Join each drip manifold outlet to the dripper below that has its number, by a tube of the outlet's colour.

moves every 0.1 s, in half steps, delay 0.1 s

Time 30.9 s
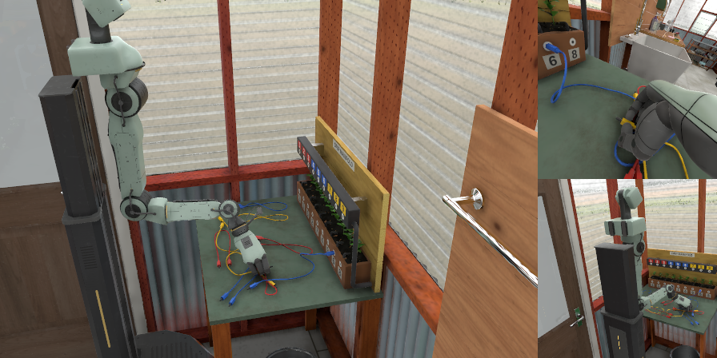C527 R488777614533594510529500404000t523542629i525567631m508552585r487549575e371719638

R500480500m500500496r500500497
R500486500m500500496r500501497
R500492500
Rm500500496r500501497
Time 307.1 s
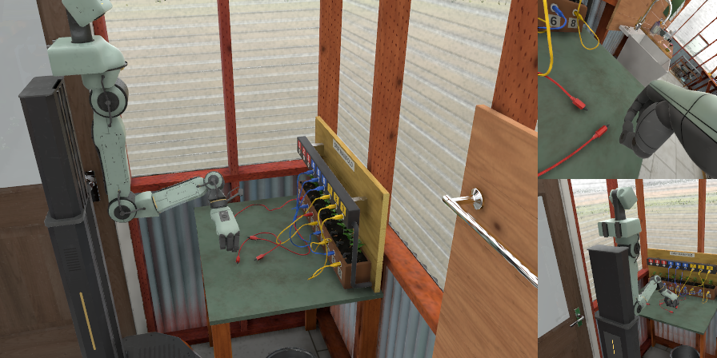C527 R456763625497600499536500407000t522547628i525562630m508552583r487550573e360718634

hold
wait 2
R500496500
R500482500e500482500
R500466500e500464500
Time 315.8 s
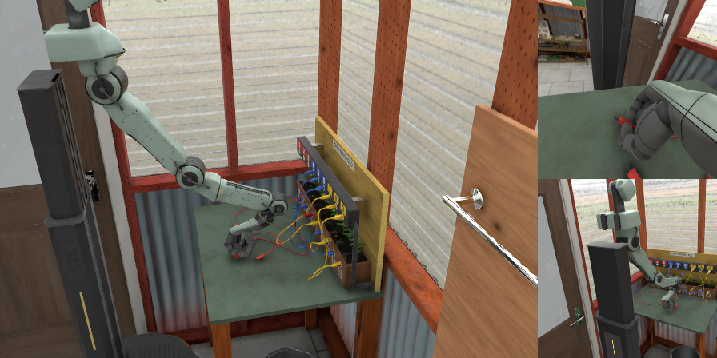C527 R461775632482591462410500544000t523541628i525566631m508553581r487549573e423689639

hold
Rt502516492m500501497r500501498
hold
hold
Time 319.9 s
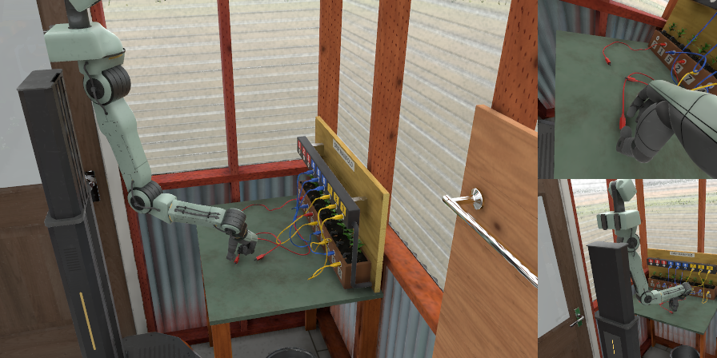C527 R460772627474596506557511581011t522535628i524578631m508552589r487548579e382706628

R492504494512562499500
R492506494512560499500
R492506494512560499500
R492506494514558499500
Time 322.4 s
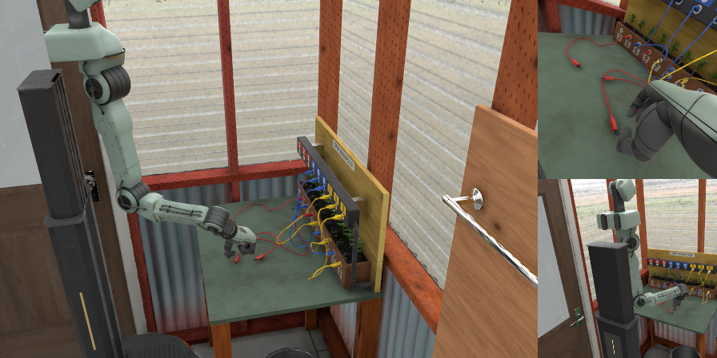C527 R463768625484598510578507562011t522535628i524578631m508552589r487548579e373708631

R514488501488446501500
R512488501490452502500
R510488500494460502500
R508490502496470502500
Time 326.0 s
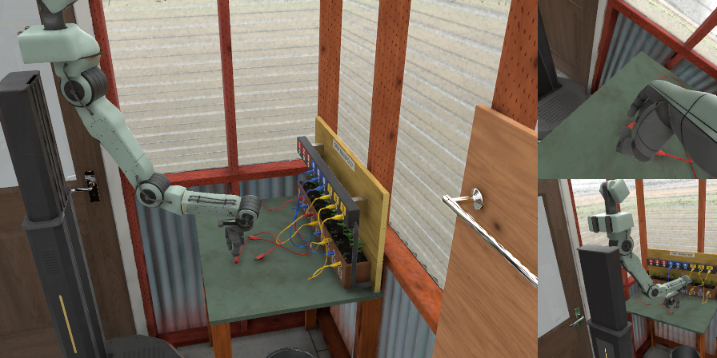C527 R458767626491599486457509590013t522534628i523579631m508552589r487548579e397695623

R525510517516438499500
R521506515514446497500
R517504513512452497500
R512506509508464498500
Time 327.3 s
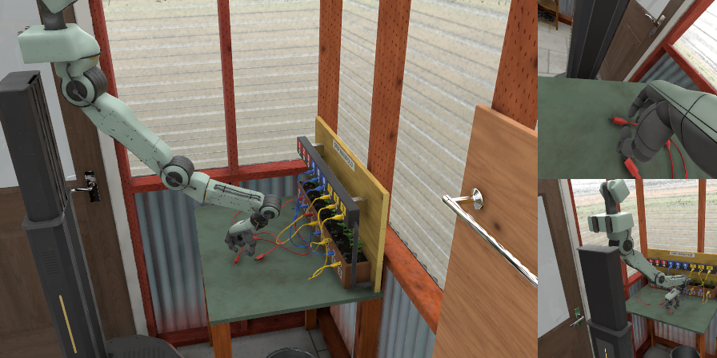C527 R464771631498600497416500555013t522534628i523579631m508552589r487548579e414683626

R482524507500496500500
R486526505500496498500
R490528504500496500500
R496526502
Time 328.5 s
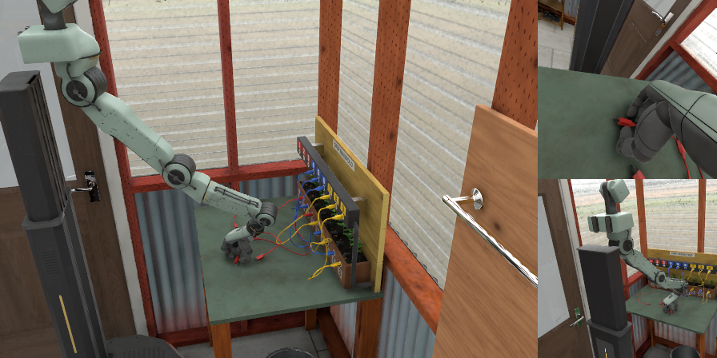C527 R460781633498600497414500552012t522534628i523579630m508552589r487548579e416681627

R500498500t500503500i500497501
R500496498t500505500i500496501
R500496498i500495500
Ri501495500
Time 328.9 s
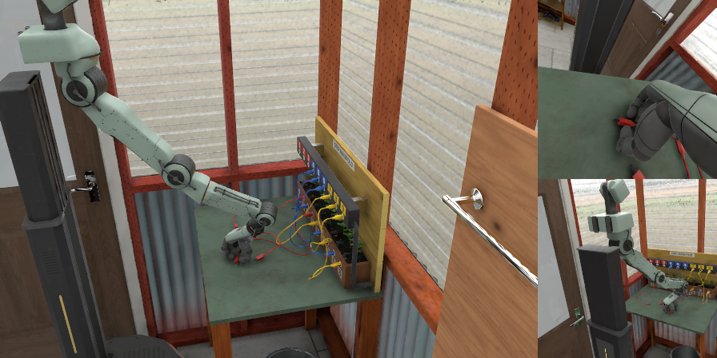C527 R460780632498600497414500552009t522536628i523577631m508552589r487548579e416682627

Ri501495500
R498498500t500501500i500495500
Rt500502500i500495500
Rt500503500i500495500
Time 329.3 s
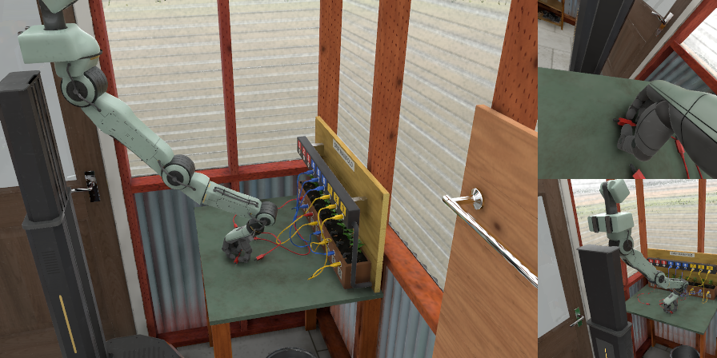C527 R460780632498600497414500552002t522540628i524570631m508552589r487548579e415683627

Rt500499500i500499500
R502498500t502508496i502492495m500500498r500501499
Rt502517491i503485490m500499496r500500497
R500494500t503522487i504480486r500500496
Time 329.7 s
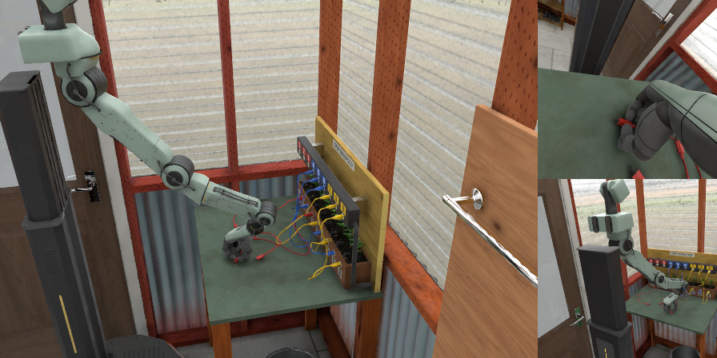C527 R460780632498600497414500552000t523541628i525567631m508552588r487549579e415682627

R498490500t502521488m500500496
R498484500t503522488i502478486m500500496r500500497
R500480500i503478485m500500496r500500497
R500480500m500500496r500500497
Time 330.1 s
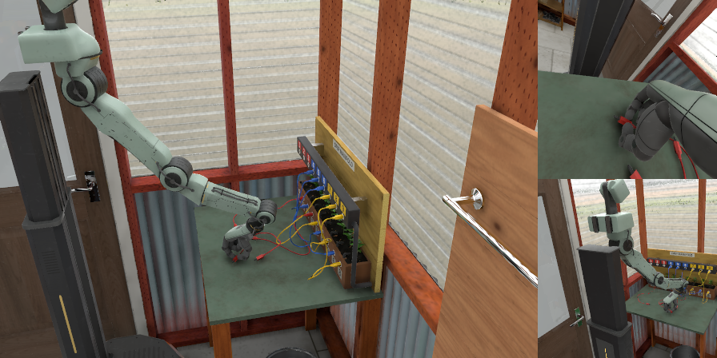C527 R460777632498600497414500552000t521542628i525567631m508552583r487548575e413684627

R500486500t505522487m500500496r500501497
Rm500500496r500501497
R500498500
Rm500501498r500501497
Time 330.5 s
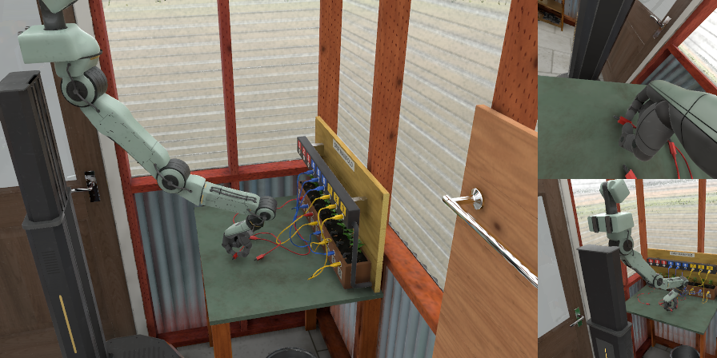C527 R460774632498600497414500552000t521542628i525567632m508552578r487549570e411686627

hold
hold
R500492500498508498500m500501499r500502499
R500482500496520496500
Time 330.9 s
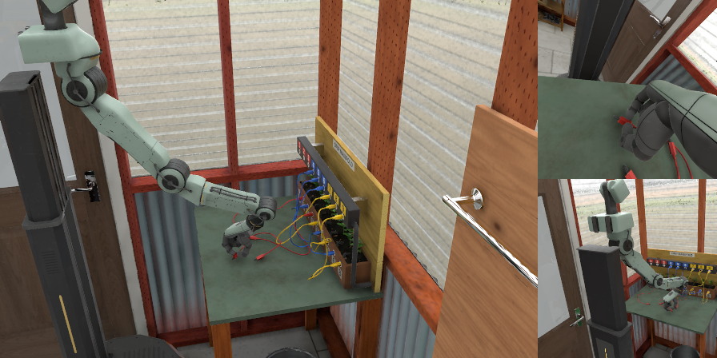C527 R460774632498600497415500552000t521542628i525567632m508553576r487550568e410687627

R500472500496532494500
R502464502494540492500
R502456508492550492500
R503450516492558492500
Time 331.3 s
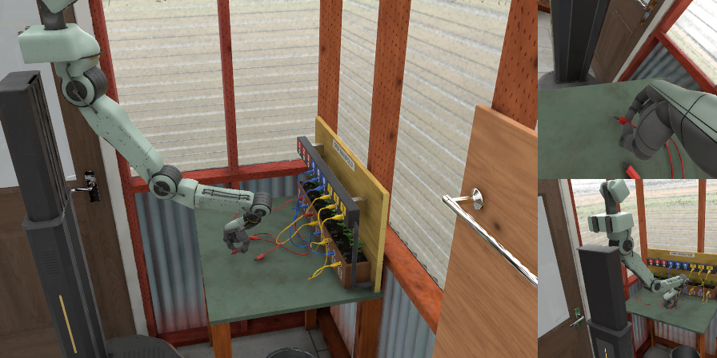C527 R461767633502600493432507573000t521542628i525567632m508554576r487552567e399694626

R505444526492562494500
R508440536494562496500
R510434547496562500500
R510430551498564502500
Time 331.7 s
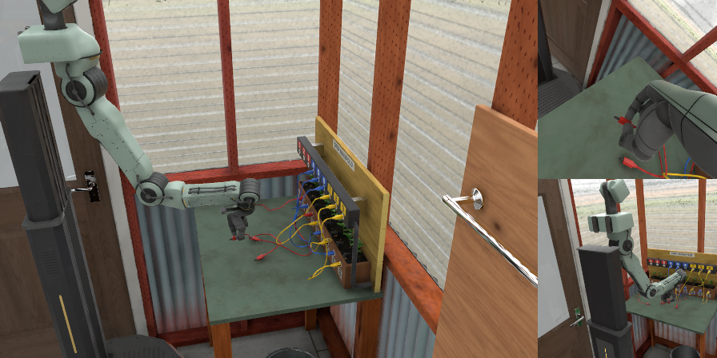C527 R462754639501599486472514595000t521542628i525567632m508554575r487552567e389699628

R507424552500564500500t505522488i505477483
R503422552502562500500
R500422548502562500500
R496426546500564500500
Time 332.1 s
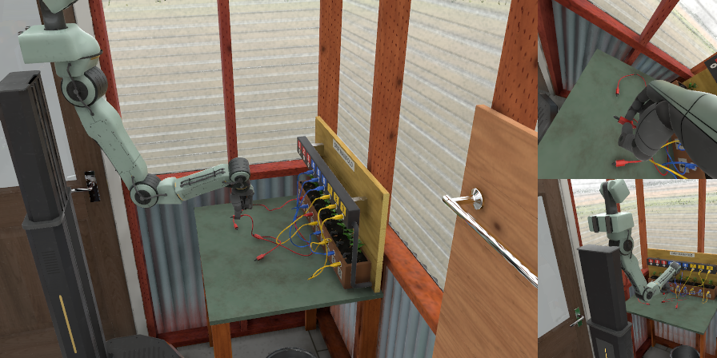C527 R463739648495599486514515598000t523542628i524567632m508554575r487552567e384701630

R494426542500564500500
R492426538502564498500
R488426535506564496500
R486424535508564496500
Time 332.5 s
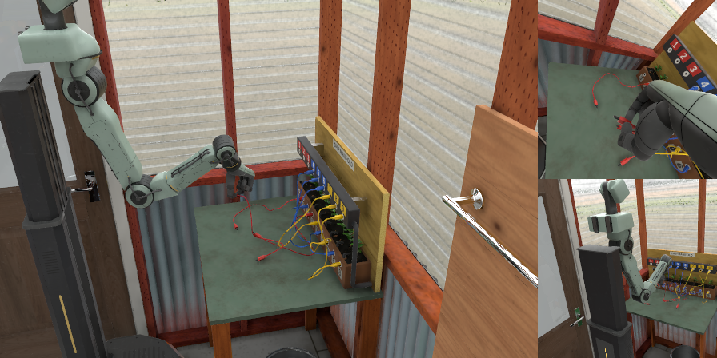C527 R462723658490599490559514580000t523542629i524567631m508554575r487552567e379703633

R486420537508562494500
R484420539510562492500
R484420539514560491500
R484420539517560489500
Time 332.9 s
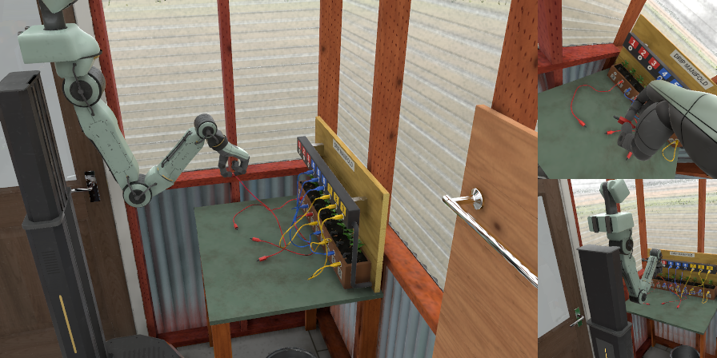C527 R458705667493600502590506543000t523542629i525567631m508554575r487552567e375704636

R484422535519560489500
R484426535519558487500
R486428533517556483500
R486430531517554481500
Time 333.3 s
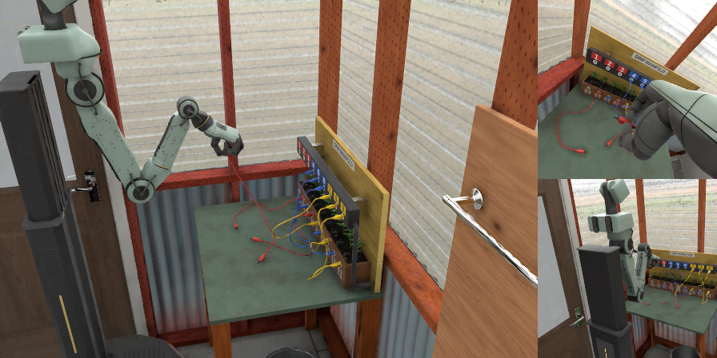C527 R455686676509598517599492493000t523542629i525567631m508554575r487552567e375703645

R486430531517552479500
R485428529517548475500
R484422531519546473500
R486414533523544473500
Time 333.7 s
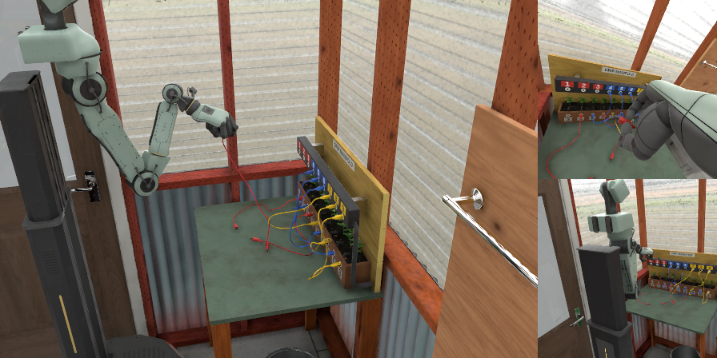C527 R453669683535591523586478453000t523542629i525567631m508554575r487552567e375701657

R486410533529540473500
R486410533537534474500
R488410533541530474500
R488410533545530474500
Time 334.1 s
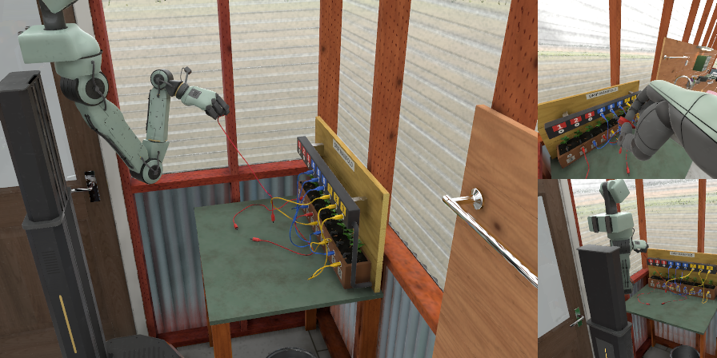C527 R450648690560574530563479425000t523542629i525567631m508554575r487552567e377695672

R486418531543528474500
R489428527537524476500
R493444522529520481500
R495460516519516485500
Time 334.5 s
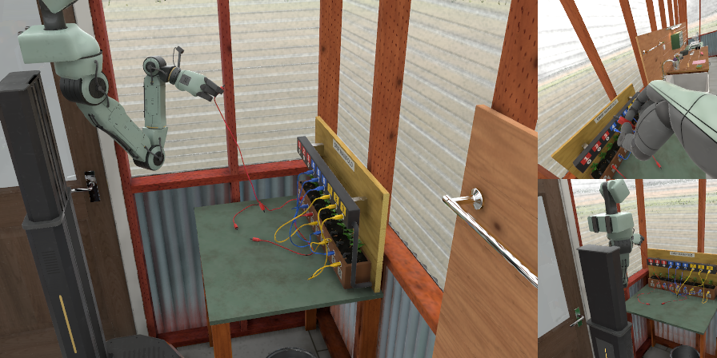C527 R449631696577553536545493411000t523542629i525567631m508554575r487552567e377690682

R498474510512510491500
R500486506506504494500
R500494502502502496500
R500498500
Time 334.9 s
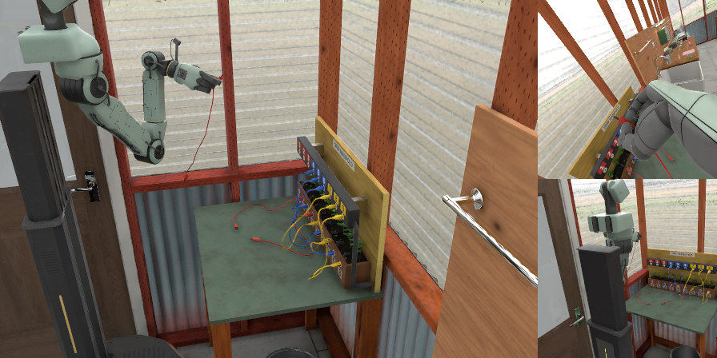C527 R448624699584542534537500407000t523542629i525567631m508554575r487552567e376687687

hold
hold
hold
hold
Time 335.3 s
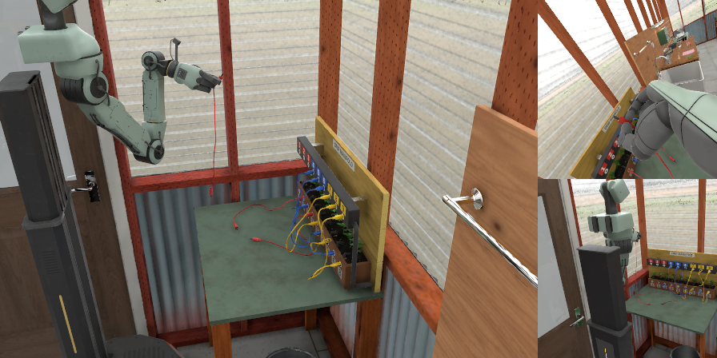C527 R448624699584542533537500407000t523542629i525567631m508554575r487552567e376687687

hold
hold
hold
hold
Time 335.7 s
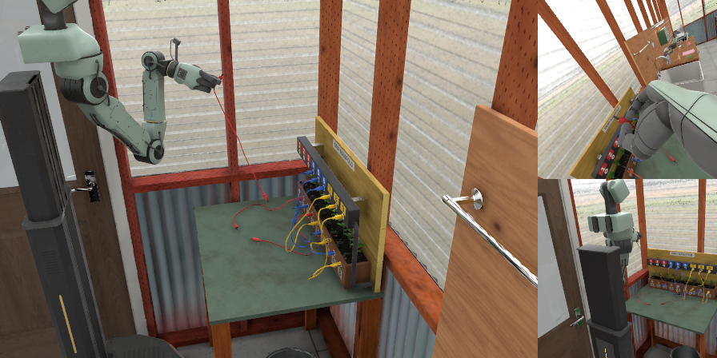C527 R448624699584542534537500407000t523542629i525567631m508554575r487552567e376687687

hold
Rt501522487
hold
hold
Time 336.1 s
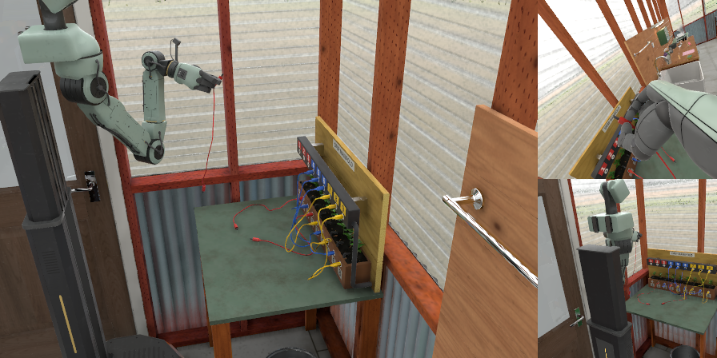C527 R448624699584542534537500407000t523542629i525567631m508554575r487552567e376687687

hold
hold
hold
hold
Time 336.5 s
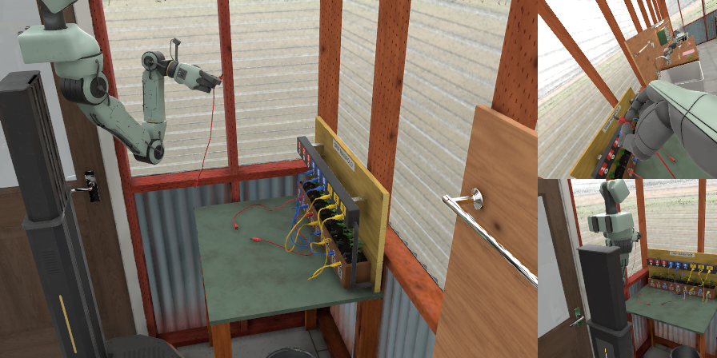C527 R448624699584542534537500407000t523542629i525567631m508554575r487552567e376687687

hold
hold
hold
hold
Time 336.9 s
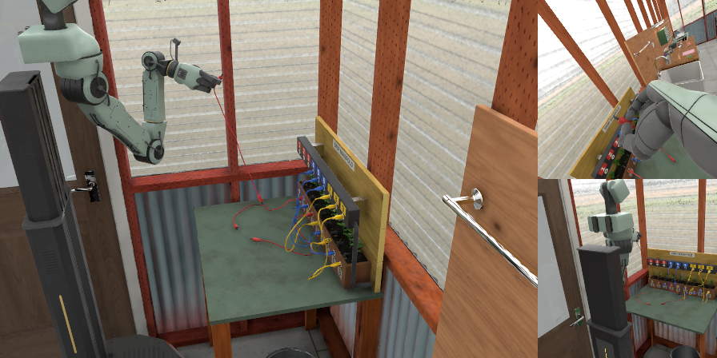C527 R448624699584542534537500407000t523542629i525567631m508554575r487552567e376687687

hold
hold
hold
hold
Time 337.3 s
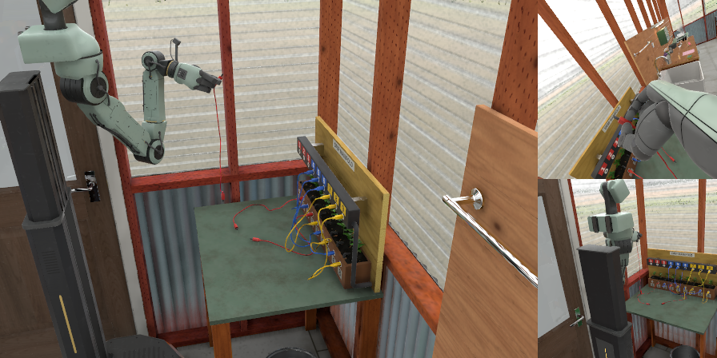C527 R448624699584542534537500407000t523542629i525567631m508554575r487552567e376687687

hold
hold
hold
R496512504500500504500
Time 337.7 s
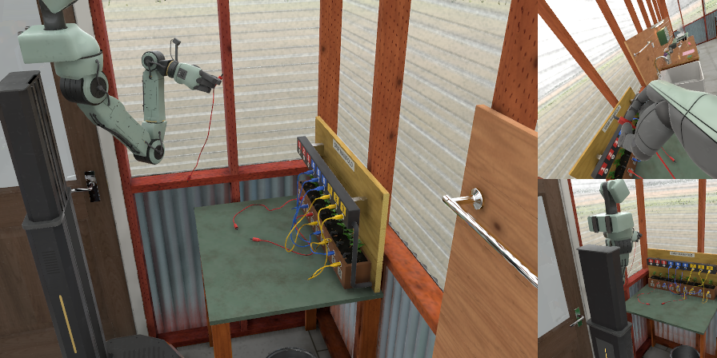C527 R448624699584542534537500407000t523542629i525567631m508554575r487552567e376687687

R490528508498498506500
R485542513496494508500
R485556517496494510500
R489572519493494514500
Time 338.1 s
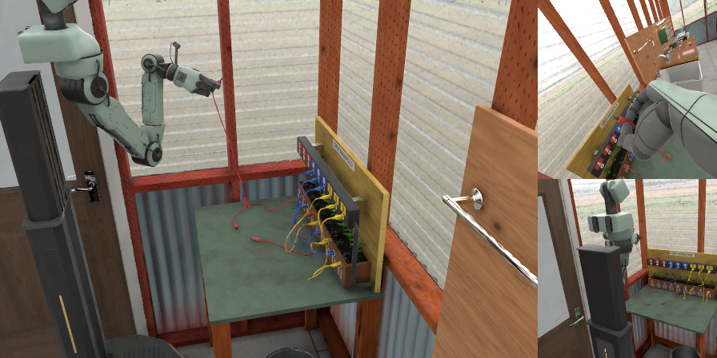C527 R446632701581547535539500408000t523542629i525567631m508554575r487552567e372691682

R495582520493492518500
R503586518493492518500
R511588515491494518500
R516588509491494518500
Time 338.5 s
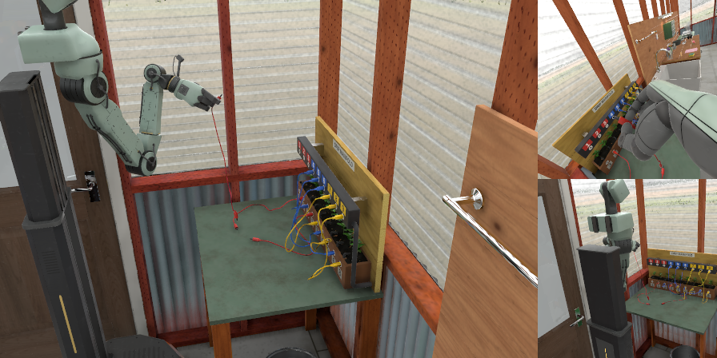C527 R445651706573558536544500410000t523542629i525567631m508554575r487552567e368697673

R520588505491494518500
R526586501491496520500
R530584497491496520500
R534584496489494519500
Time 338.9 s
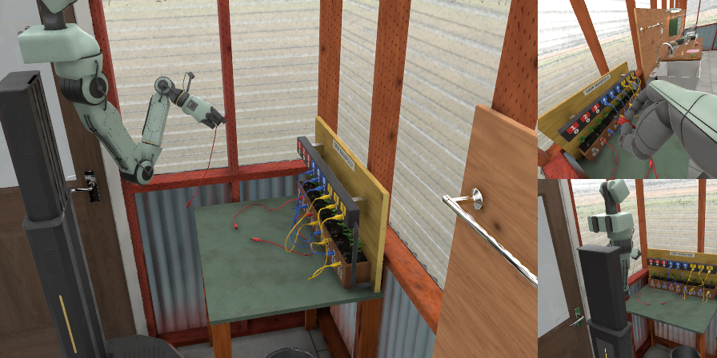C527 R450671707563570534547500412000t523542629i525567631m508554575r487552567e368700665

R536580494489494517500
R532570492491494516500
R528560491493496514500
R520546493496496510500
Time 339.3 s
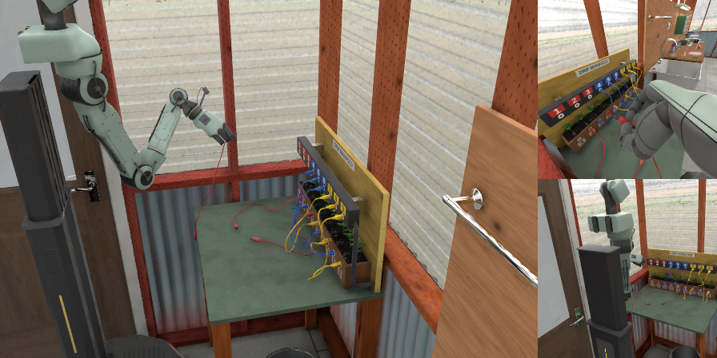C527 R457689705552580530551500414000t523542629i525567631m508554575r487552567e369702660

R514532497496496506500
R508518498498498504500
R504508498
hold
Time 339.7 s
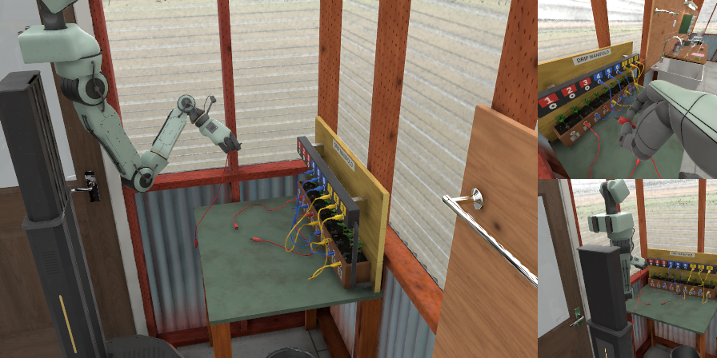C527 R460695704548583530552500415000t523542629i525567631m508554575r487552567e370702658

R500500500
hold
R500500500
hold
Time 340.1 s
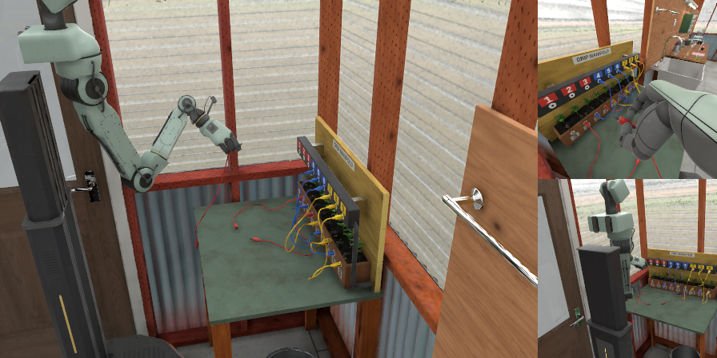C527 R460695704548583530552500415000t523542629i525567631m508554575r487552567e370702658

hold
B503500500
B514500500
B528500500
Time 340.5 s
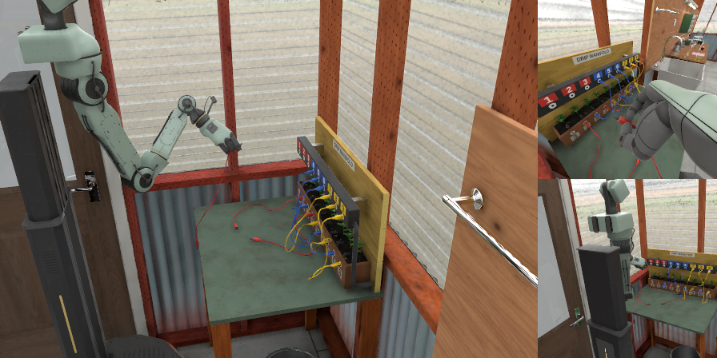C527 R460695704548583530552500415000t523542629i525567631m508554575r487552567e370702658

B539500500
B546500500
B548500500
Rt501521488i505477482 B544500499
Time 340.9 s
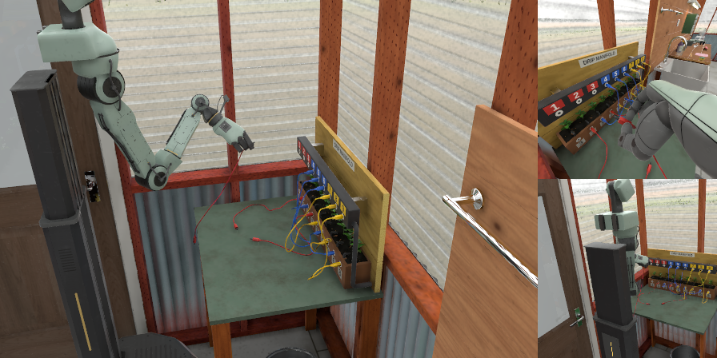C527 R479696708548583530552500415000t523542629i525567631m508554575r487552567e391702663

B535500499
B523500500
B510500500
hold
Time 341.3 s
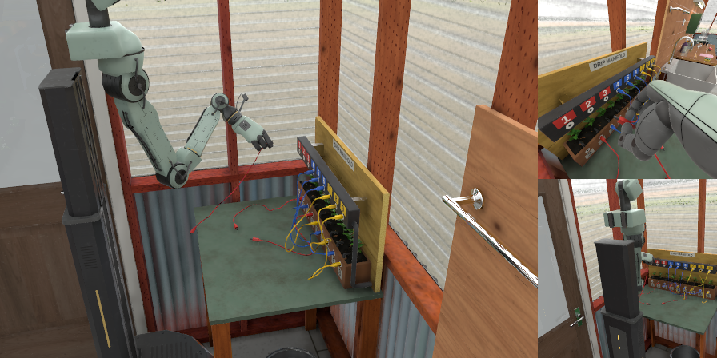C527 R492696711548583530552500415000t523542629i525567631m508554575r487552567e401702665

hold
hold
hold
hold
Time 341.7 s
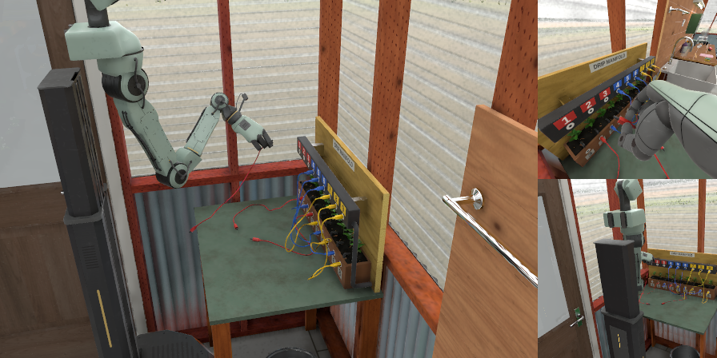C527 R491695711548583530552500415000t522542629i525567631m508554575r487552567e401702665

hold
hold
hold
hold
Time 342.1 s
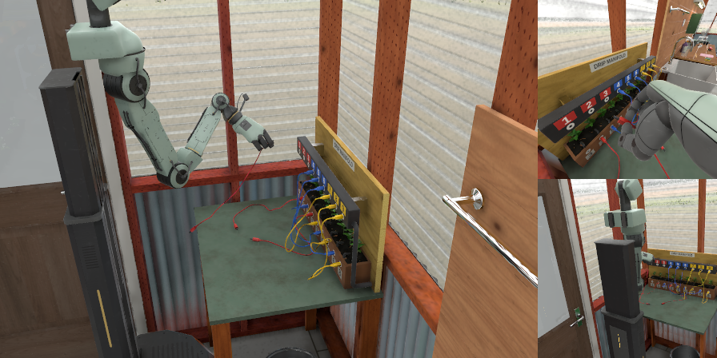C527 R492695711548583530552500415000t522542629i525567631m508554575r487552567e401702665

hold
R508514508500500506500
R513532517499502514500
R521550523501504518500
